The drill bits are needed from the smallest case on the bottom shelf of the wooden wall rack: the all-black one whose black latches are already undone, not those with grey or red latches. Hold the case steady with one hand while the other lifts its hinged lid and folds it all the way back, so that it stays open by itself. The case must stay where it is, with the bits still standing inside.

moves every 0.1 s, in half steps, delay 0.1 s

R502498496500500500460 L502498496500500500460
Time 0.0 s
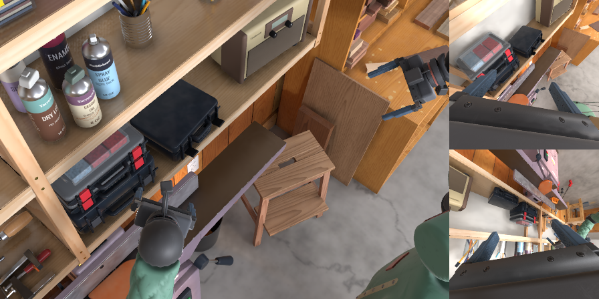C557 R606750451420561498521524405110e720803510 L475759382494565576594529483110e462814255

R493504501502500501460 L506504505502498501460
R480514506503498499460 L512512516503496499460
R461528513505496498460 L518524532503492499500
R445538521508494497460 L524534544505488498473
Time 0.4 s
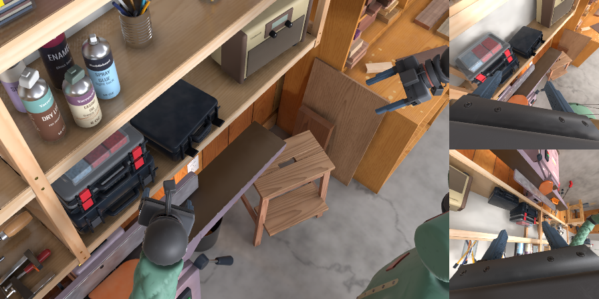C557 R602753453421561498523526406053e717805511 L478762386491564576595529486070e462816257

R434548525512492499470 L530542555510482498500
R424554527514490498500 L536550562512478499500
R422558528515490496500 L538556563512476497500
R423558529517490497500 L534556561512474497500
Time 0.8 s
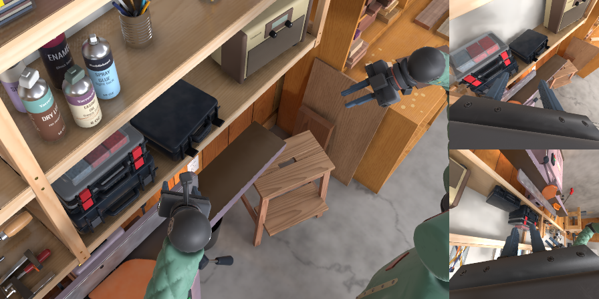C557 R585765460423564498530534411023e705813513 L484774399480559579596528503062e461822266

R422556527519490497500 L532558560514472498500
R420558528520488496500 L532560560514470498500
R420558528520488496500 L529560557515470496500
R419558530520488496500 L528564556515470496500
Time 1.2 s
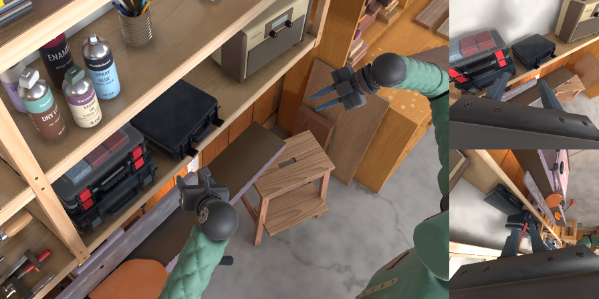C557 R568778466425566500539544419023e693821514 L490787413465551578593524527062e462833281

R420558528520486496500 L526564555517468497500
R421558526520486496500 L522562554514468498500
R419558525520488494500 L523564552514470498500
R419556525520488494500 L521568551514470498500
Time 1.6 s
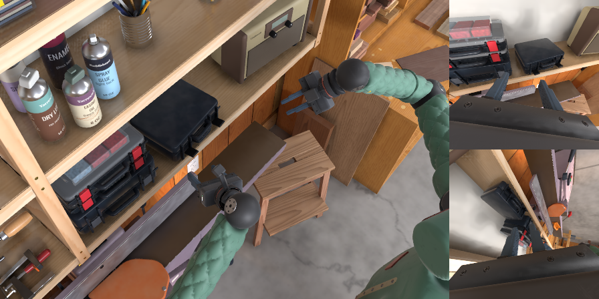C557 R550792473428569502549553430023e681828514 L495802426448544573585517550062e468847298

R430548519517490497500 L518558543514474498500e506506540
R453532512512494499500 L513538530510484498500e463420503
R472518505509496500500 L504522515505490498500e445372486
R473516501507496499500 L503522512505490498500e449362492
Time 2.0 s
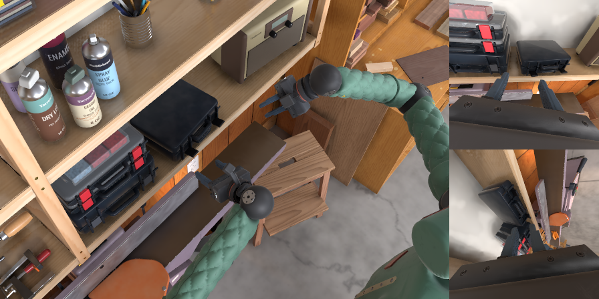C557 R538801477429570505554558439023e674831513 L498812434439540568577512563062e463836302

R472516505505496498500 L505522513505490498500e462368507
R472520509505496498500 L504524515503490497500e472376518
R467524510507496499500 L504528521503490497500e478372530
R461526509507494499500 L503532523503490497500e489380543
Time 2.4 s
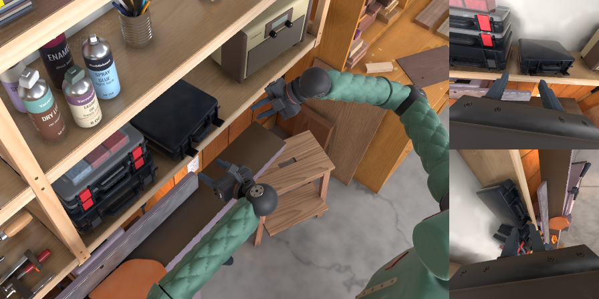C557 R532805479430571505556560443023e670833513 L499818438433537565572508569062e456808306

R457528507509494500500 L505534524505488498500e496394553
R457528507510494498500 L505536524505486498500e505418563
R442538507510494498500 L502548536506484496500e514430581
R429548508512494499500 L498560548508482497500e519446594
